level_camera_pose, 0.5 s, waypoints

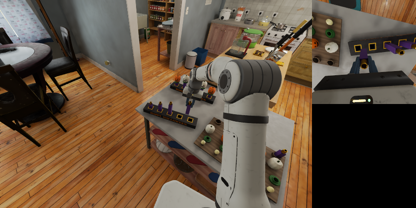R 220 567 562, 0 100 0, -90 0 43, 23. Base. Camera 745, 0 71 71, 100 0 0
R555642390500600500410500543023 B500500500

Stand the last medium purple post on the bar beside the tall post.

R545653396500600500408500540000
